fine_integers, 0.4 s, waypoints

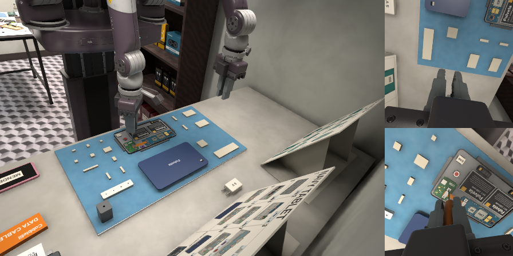R 386 -67 94, 0 1 -100, -70 72 0, 16. L 514 201 217, 0 0 -100, -100 1 0, 14. Base. Camera 932 -361 578, -55 58 -60, 64 75 14
38608,-6700,9400,-11812,29086,85,1610,51408,20101,21659,-22081,22313,14,1417,0,0,0

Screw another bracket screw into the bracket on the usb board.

38600,-6761,9737,-13499,28364,32,900,51421,20098,21654,-22082,22313,17,1417,-3,-6,1
